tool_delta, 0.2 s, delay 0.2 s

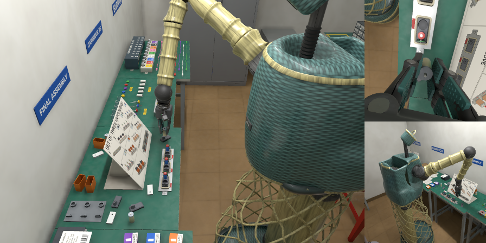R -92 962 1213, -1 100 1, -99 -1 17, 19. Base. Camera 1104, 0 60 80, 100 0 0

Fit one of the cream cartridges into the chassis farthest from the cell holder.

R569475516500501483490 B500500500
